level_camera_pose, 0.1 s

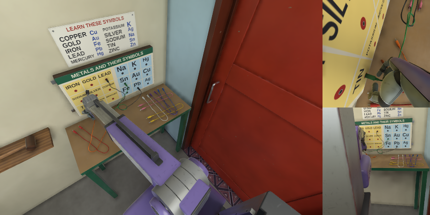R -500 760 618, -83 55 3, 52 77 37, 5, tips 17 31 103, 18 66 105, 6 36 84, -8 31 78, -18 32 69. Base. Camera 855, 0 74 67, 100 0 0
R375690404417555503552577537005t500500500i500500500m500500500r500500500l500500500 B500500500

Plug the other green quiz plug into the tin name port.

R375690404417555503552577537007t500499500m500500502l500500501
